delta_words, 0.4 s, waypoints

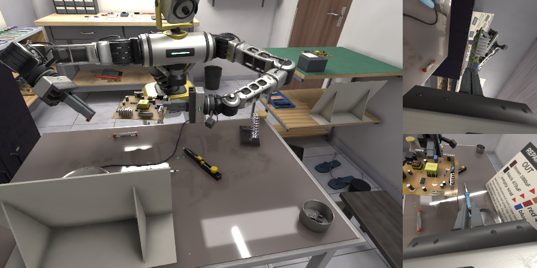R -297 312 539, 75 63 -17, 7 -34 -94, 8. L -102 342 651, -99 0 -10, 0 -100 0, 1. Base. Camera 1242, 2 57 82, 100 -3 0

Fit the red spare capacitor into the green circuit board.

R right 30 up 27 away 61 tipaway 10 cw 9 tipright 27 close 8 L right 0 tipaway 0 close 1 B500500500
